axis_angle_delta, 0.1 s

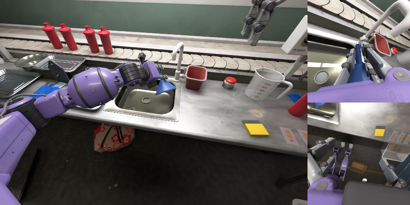R 546 -218 532, 0 0 -100, 0 -100 0, 128. L 757 82 269, 81 -35 -47, 4 -77 63, 19. Camera 194 15 648, 68 13 -73, 18 -98 0

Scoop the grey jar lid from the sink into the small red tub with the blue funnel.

right position: 0.0 0.0 0.0
left position: 1.1 4.3 -0.2; rotation: 0.00 0.57 0.82 9.8; gripper: 0.0
